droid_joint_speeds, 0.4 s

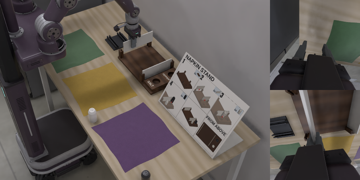R joints 1 38 32 77 0 33 0, 501 -194 126, 1 0 -100, 0 -100 0, 10. L joints 30 17 36 117 -1 10 -29, 300 327 144, 0 0 -100, 0 -100 0, 56. Torso joints 785. Base. Camera -323 -1549 1404, 37 59 -72, 85 -53 0

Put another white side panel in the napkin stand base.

[-0.25, 0.12, 0.01, -0.11, -0.04, -0.14, 0.29, 1.00, 0.00, 0.00, 0.00, 0.00, 0.00, 0.00, 0.01, 0.40, 0.000, 0.000, 0.000, 0.000]
